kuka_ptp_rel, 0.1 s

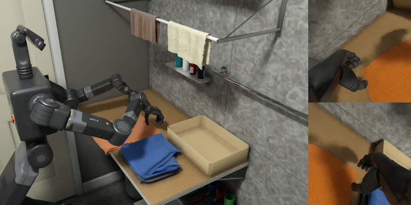R joints 61 18 -64 74 33 -67 54, 619 -66 887, 0 10 -99, 100 -2 0, 51, tips 15 14 124, 21 80 125, 4 80 125, -13 80 122, -27 82 109. L joints 44 14 -27 77 18 -76 22, 623 162 888, 0 -4 -100, -100 2 0, 50, tips 15 -14 125, 21 -79 126, 4 -80 126, -12 -80 121, -28 -82 109. Torso joints 331. Base. Camera -149 -1363 1806, 46 76 -46, 85 -52 -1

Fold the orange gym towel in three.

R: PTP_REL {A1 0.00, A2 -0.21, A3 -0.01, A4 -0.56, A5 0.00, A6 0.33, A7 -0.19}
R: GRIP(49.9)
R: SET_thumb({thumb_x 0.0, thumb_y 1.5, thumb_z 0.0})
R: SET_index({index_x -0.1, index_y -1.6, index_z 0.5})
R: SET_middle({middle_x 0.0, middle_y -1.5, middle_z 0.0})
R: SET_ring({ring_x 0.2, ring_y -1.8, ring_z 0.1})
R: SET_little({little_x -0.3, little_y -1.6, little_z -0.7})
L: PTP_REL {A1 0.05, A2 -0.06, A3 -0.02, A4 -0.40, A5 -0.01, A6 0.32, A7 -0.09}
L: GRIP(49.4)
L: SET_thumb({thumb_x -0.1, thumb_y -2.0, thumb_z -0.1})
L: SET_index({index_x 0.0, index_y 1.6, index_z 0.0})
L: SET_middle({middle_x 0.0, middle_y 1.6, middle_z 0.0})
L: SET_ring({ring_x 0.0, ring_y 1.5, ring_z 0.0})
L: SET_little({little_x 0.0, little_y 1.5, little_z 0.0})
